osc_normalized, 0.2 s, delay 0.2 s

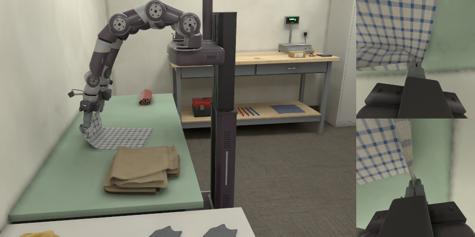R 531 3 264, 21 -20 -96, 96 -13 24, 6. L 553 234 261, 22 -3 -97, 27 96 3, 3. Base. Camera 198 1669 759, -5 -95 -32, -100 6 -2

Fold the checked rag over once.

[-0.078, 0.014, -0.023, -0.009, -0.060, -0.012, 0.90, -0.054, 0.012, -0.025, -0.013, -0.057, -0.011, 0.96, 0.000, 0.000, 0.000]
